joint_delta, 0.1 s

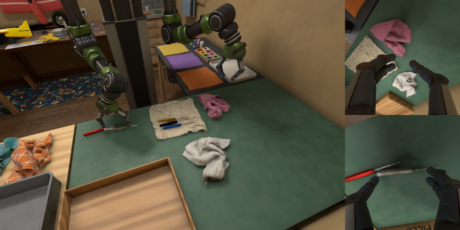R joints -18 -5 93 -36 -105 -66, 397 -181 46, 0 1 -100, 17 99 1, 102, tips 0 -61 146, 12 59 147, -12 59 146. L joints 17 -2 120 -15 -80 -159, 466 364 222, 0 0 -100, 77 64 0, 28, tips 0 23 145, 12 -22 146, -12 -22 147. Torso joints 737. Base. Camera 985 -63 600, -69 21 -70, 32 95 -4

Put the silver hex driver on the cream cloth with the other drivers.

R525491495493523487501t500499500i500500500m500500500 L500500500500500500501t500500500i500499500m500500500 B500500500
